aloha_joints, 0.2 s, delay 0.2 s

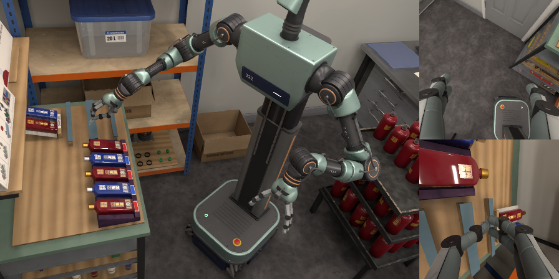R joints -9 48 94 16 -49 47, 523 -561 155, 61 -35 -71, 61 -36 70, 0, tips 0 -8 145, 12 6 146, -12 5 146. L joints -10 41 137 32 -93 119, 421 309 252, 43 0 -90, 0 -100 0, 126, tips 0 75 145, 12 -74 147, -12 -74 147. Torso joints 825. Base. Camera 1190 548 1331, -58 -41 -71, -68 73 13
[-0.181, 0.711, 2.388, 0.556, -1.615, 2.070, 1.00, 0.000, 0.075, 0.145, 0.012, -0.074, 0.147, -0.012, -0.074, 0.147, -0.156, 0.830, 1.647, 0.284, -0.850, 0.818, 0.00, 0.000, -0.008, 0.145, 0.012, 0.006, 0.146, -0.012, 0.005, 0.146, 0.825, 0.000, 0.000, 0.000]

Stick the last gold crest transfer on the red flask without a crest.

[-0.182, 0.712, 2.389, 0.557, -1.614, 2.072, 1.00, 0.000, 0.075, 0.145, 0.012, -0.074, 0.147, -0.012, -0.074, 0.147, -0.127, 0.470, 1.732, -0.151, -0.873, 0.822, 0.00, 0.000, -0.001, 0.141, 0.012, 0.000, 0.144, -0.012, -0.001, 0.144, 0.825, 0.000, 0.000, 0.000]
